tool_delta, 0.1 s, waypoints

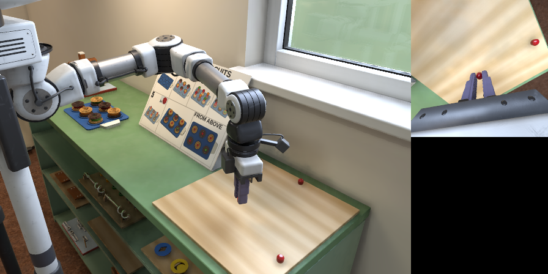R 84 484 635, 1 100 1, 26 1 -97, 13. Camera 560, 0 46 89, 100 0 0

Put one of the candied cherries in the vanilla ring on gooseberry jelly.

R477431480500500489498
